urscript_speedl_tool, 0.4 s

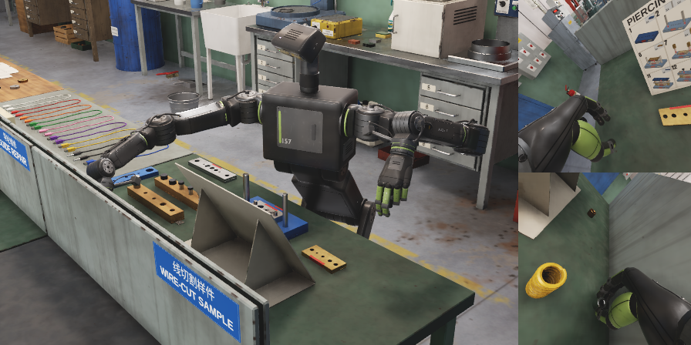R -464 903 1541, -15 98 -12, 36 -6 -93, 14, tips 14 30 124, 24 60 126, 7 59 125, -9 40 58, -21 40 52. L 308 730 1405, 0 100 1, 46 -1 89, 33, tips 15 -23 124, 23 -70 126, 6 -70 125, -10 -40 66, -21 -39 59. Base. Camera 939, -1 41 91, 100 3 0

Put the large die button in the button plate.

speedl(in_tool([0.061, -0.050, -0.198, -0.07, 0.02, -0.37]), a=5) # right
rq_move(255) # right
set_thumb([0.000, 0.000, 0.000]) # right
set_index([-0.001, -0.003, -0.001]) # right
set_middle([0.000, 0.000, 0.000]) # right
set_ring([-0.002, 0.002, -0.001]) # right
set_little([0.000, 0.000, 0.000]) # right
speedl(in_tool([0.000, 0.000, 0.000, 0.00, 0.00, 0.00]), a=5) # left
rq_move(168) # left
set_thumb([0.000, 0.000, 0.000]) # left
set_index([0.000, 0.000, 0.000]) # left
set_middle([0.000, 0.000, 0.000]) # left
set_ring([0.000, 0.000, 0.000]) # left
set_little([0.000, 0.000, 0.000]) # left
set_base([0.000, 0.000, 0.000])
